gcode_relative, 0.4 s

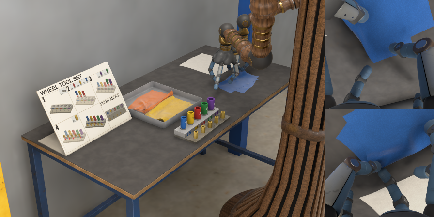R 506 -399 39, 0 0 -100, 98 21 0, 0, tips 0 -9 175, 115 0 177, 0 8 173, -116 0 177. L 496 -195 43, 1 1 -100, -95 -30 -2, 60, tips 0 40 179, 143 0 160, 0 -40 179, -146 0 158. Base. Camera -778 1902 1166, 56 -69 -47, -78 -63 0

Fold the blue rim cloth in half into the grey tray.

T1 G91 G1 X-0.4 Y0.6 Z-0.1 A0.0 B0.0 C0.0 S0.1
T2 G91 G1 X-14.6 Y18.1 Z-0.7 A1.1 B-2.0 C12.0 S60.0
